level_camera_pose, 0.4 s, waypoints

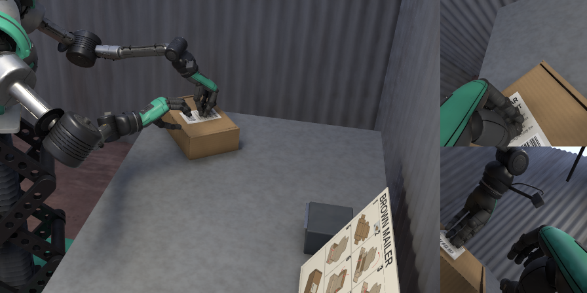R -80 803 1439, 78 55 30, 42 -81 41, 30, tips 15 24 125, 21 69 126, 4 70 125, -13 70 121, -27 72 109. L -16 853 1575, -8 98 -18, -94 -13 -31, 0, tips 14 -41 124, 21 -50 126, 4 -49 124, -12 -50 121, -27 -52 110. Base. Camera 1727, 2 53 85, 100 -4 0
R480701610578555530542419541030t500500500i500500500m500500500r500500500l500500500 L496713644492598482406487469000t500500500i500500500m500500500r500500500l500500500 B500500500

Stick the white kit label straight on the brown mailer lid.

Rt500501500l500499500 L488714640491598482406486470000t500498499i499501499m500500501r500499501
